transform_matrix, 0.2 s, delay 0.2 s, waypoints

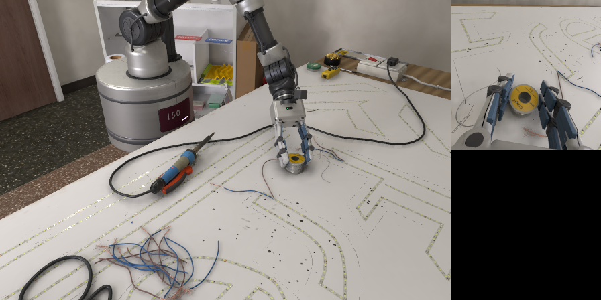R 672 -28 43, 62 -52 -59, -64 -77 0, 51. Camera 1053 -728 585, -56 62 -56, 74 67 -1
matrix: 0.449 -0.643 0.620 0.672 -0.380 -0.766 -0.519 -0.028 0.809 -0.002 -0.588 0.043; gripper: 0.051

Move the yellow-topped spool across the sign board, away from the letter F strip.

matrix: 0.449 -0.643 0.620 0.671 -0.381 -0.765 -0.519 -0.028 0.809 -0.004 -0.588 0.063; gripper: 0.045
